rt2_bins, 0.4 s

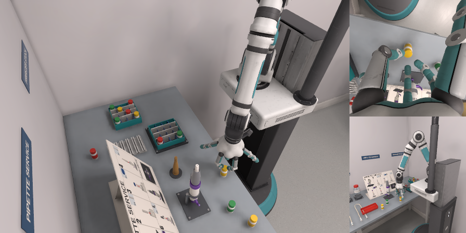R 308 237 94, 0 0 -100, 66 75 0, 33, tips 0 -24 147, 113 -37 129, 14 20 146, -14 20 146, -111 -36 131. Base. Camera 730 696 947, -27 -65 -71, -92 39 0

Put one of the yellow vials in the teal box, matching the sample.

0 129 129 105 128 128 128 214 128 132 128 128 128 128 127 125 128 130 125 128 128 128 128 128 128 128
